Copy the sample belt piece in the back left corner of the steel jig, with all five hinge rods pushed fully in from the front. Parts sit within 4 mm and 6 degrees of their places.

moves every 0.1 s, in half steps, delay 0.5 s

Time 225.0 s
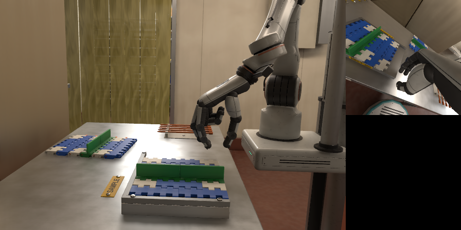C511 R527559478503600498401503516030t521540677i534591678m509593678r486557594l470556584e601443556

R457480618508532507500t500502500i500499500m500499500r499500500l501500500
R459484619506534506500t500503499i500498499m500499499r500500499
R459484619506534506500t500506498i499496499m500498499r500501497l500500498
R458484617508534507500t500500501i500501500m500500501r500500501l500500501
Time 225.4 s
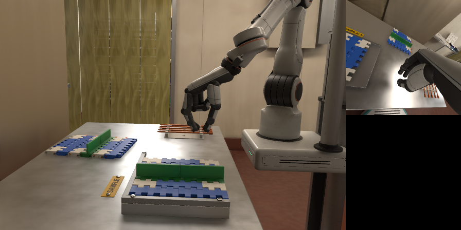C511 R518554503499600498408500539014t521549677i534584678m509584678r486557594l470556584e610444566

R458484617511534506500t500498501i500502501m500501501
R459486615511532506500
R460486605509530505500
R471490581507524505500
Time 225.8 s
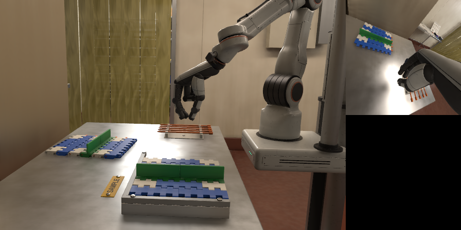C511 R509550529496600501420496560009t522551676i534582677m509582677r486557593l470556584e618445567

R480494555507516505500
R490496528508508503500
R497498509
hold
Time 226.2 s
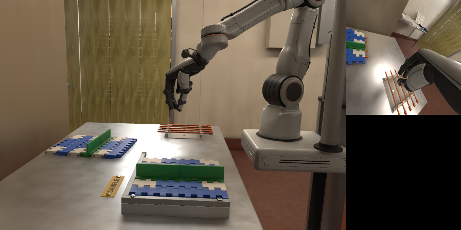C511 R499547555494600506437491577011t521551676i533583678m509583678r486557594l470556585e618445560

hold
hold
hold
hold
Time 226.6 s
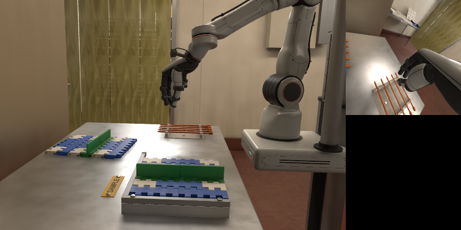C511 R495546565493599509445488583011t521550676i533583678m509583678r486557594l470556585e614444557

R500500500
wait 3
B497505500
B493513500
B487521500
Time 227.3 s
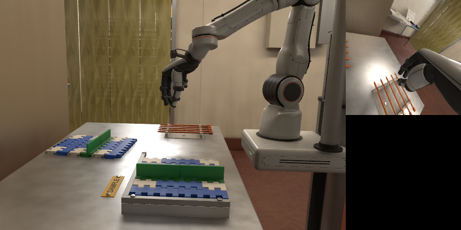C511 R495546565493599511445487583011t521550676i533583678m509583678r486557594l470556585e614444557

B482529500
B478537500
B475544500
B471549500
B469553500
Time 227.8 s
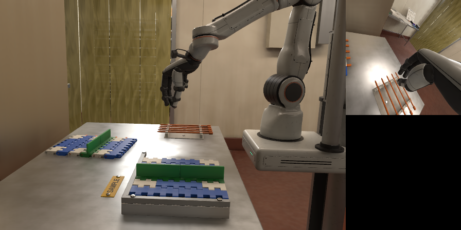C511 R496546563493599510445488583011t521550676i533583678m509583678r486557594l470556585e615444554

B467555501
B466557501
B466556500
B468555500
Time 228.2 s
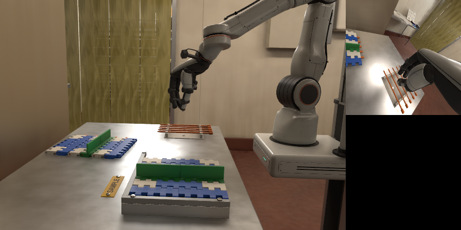C511 R505546547493599510445488583011t521550676i533583678m509583678r486557594l470556585e623444538

B470552500
B471549500
B474543500
B479536500
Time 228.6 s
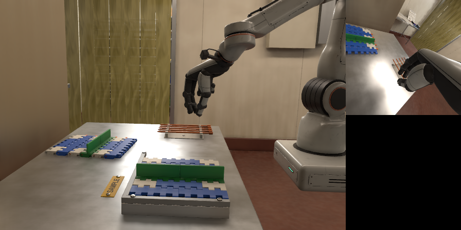C511 R519546521493599510445487583011t521550676i533583678m509583678r486557594l470556585e637444513

B483528500
B488520500
B493512500
hold
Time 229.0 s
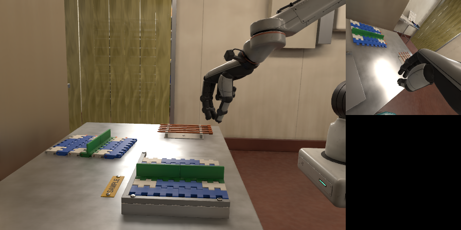C511 R531546497493599511445487583011t521550676i533583678m509583678r486557594l470556585e649444489

hold
R492492523500506500500 B500500500
R484484543502512501500
R472492571504520501500
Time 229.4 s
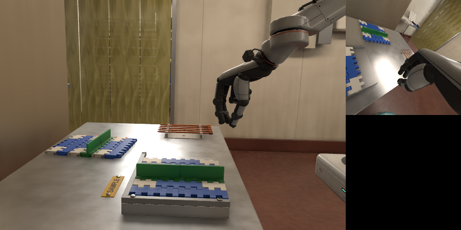C511 R539546484493599511445487583011t521550676i533583678m509583678r486557594l470556585e657444476

R463506595506526502500
R457520606506528502500
R457524608507530505500
R459526608508530503500
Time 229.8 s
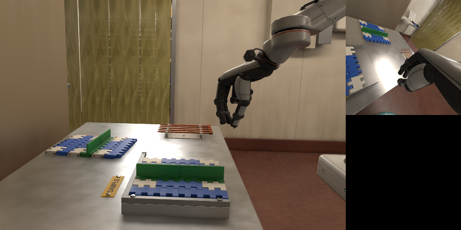C511 R538545485493599511447487584011t521550676i533583678m509583678r486557594l470556585e657444474

R459528607508530503500
R459532607509530503500
R458536604509530503500
R460540598510528502500
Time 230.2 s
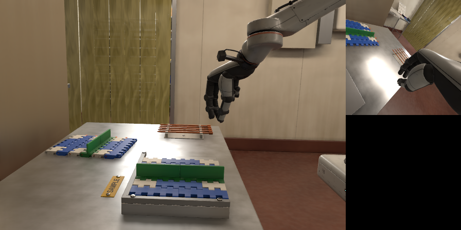C511 R531546503495599514462485591011t521550676i533583678m509583678r486557594l470556585e644443471

R465542591508524501500
R476536566508518503500
R486528539506512502500
R494514517
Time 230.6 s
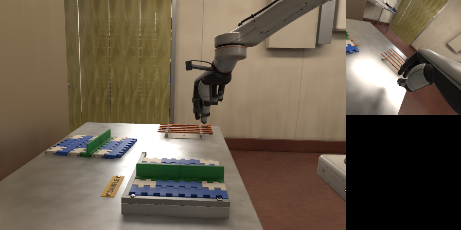C511 R521553528497598518484482597011t521550676i533583678m509583678r486557594l470556585e623445473

hold
hold
R503498499
hold
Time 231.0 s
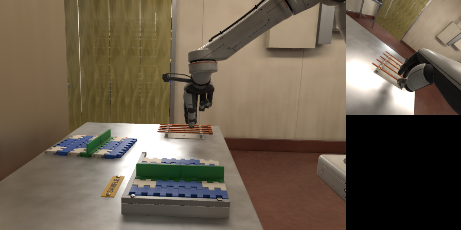C511 R514562547501598522502478598011t521550676i533583678m509583678r486557594l470556585e604453480

hold
R503498499
hold
hold
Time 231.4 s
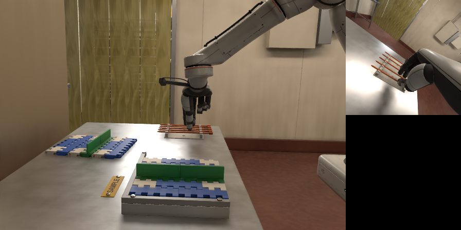C511 R513563549502597523504477597011t521550676i533583678m509583678r486557594l470556585e601454481

R503498499
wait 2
R509508499502500501500
R514518497
R512520496
R507518498
R504518501
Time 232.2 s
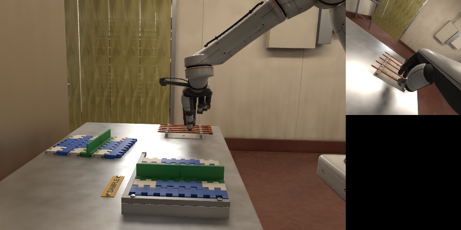C511 R513563549501597524504476597011t521550676i533583678m509583678r486557594l470556585e601454481

R502514501
R502508501
hold
hold
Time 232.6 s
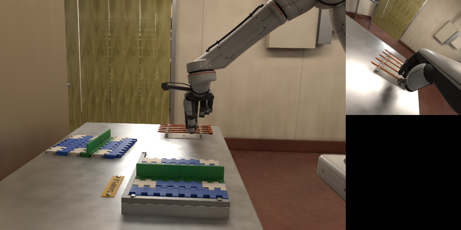C511 R515567549501597525504475597011t521550676i533583678m509583678r486557594l470556585e601454481

hold
Rt500502500i499498499m499498499
Rt500505499
Ri499498499m499498499
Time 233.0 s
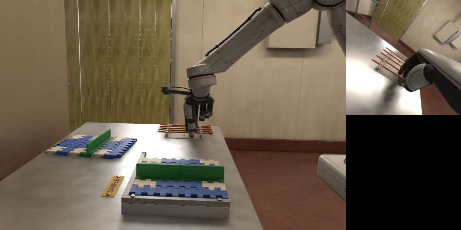C511 R515570549501597525504475597011t521550676i533583678m509583678r486557594l470556585e599455481

Rt500505499i499498499m500498499
Rt500505499i499498499m500498499
Ri499498499m500498499
Ri499498499m500498499
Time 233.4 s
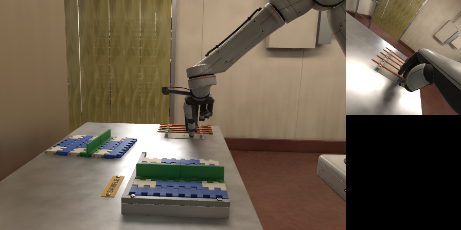C511 R515570549501597524504475597009t522551677i533582678m508582677r486557594l470556585e599455481

Rt500503499i499498499m500498499
Ri499498499m500498499
Ri499498499m500498499
Ri499498499
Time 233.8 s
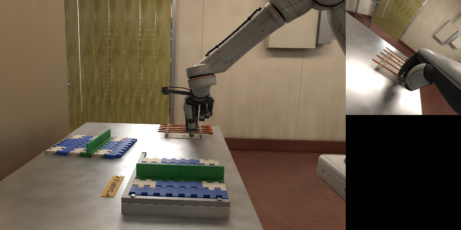C511 R515570549501597524504476597004t521555676i532580676m508580676r486557594l470556585e599455481

Ri500498499
R503496499t500502499i500497499
R503488499i500498499
R503478497
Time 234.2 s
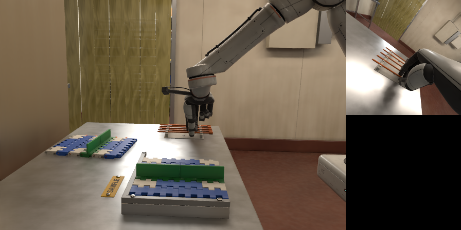C511 R515570549501597524504475597003t521555676i531579676m508579676r486557594l470556585e599455481

R508466484
R513458464
R524454434
R534458406498500499500
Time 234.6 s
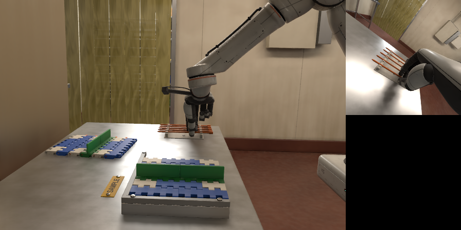C511 R515570549501597525504475597003t521554676i530578675m508578676r486557594l470556585e599455481

R539464393
R541472387498500499500
R541476385496500499500
R541480385
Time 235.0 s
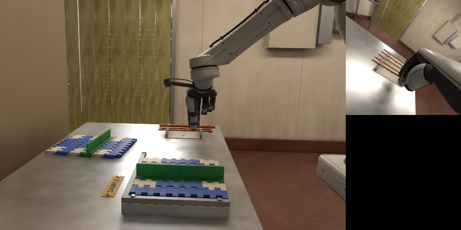C511 R516563545501597525505475597003t521554676i530578675m508578675r486557594l470556585e604452479

R541484385496500499500
R542486383494500498500
R541490385494500498500
R540492383
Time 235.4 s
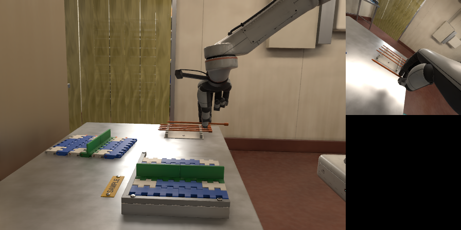C511 R525555519500597525504475597003t521554676i530578675m508578675r486557594l470556585e616447471

R540494385494500498500
R542496383
R541498385
R540502385494500498500
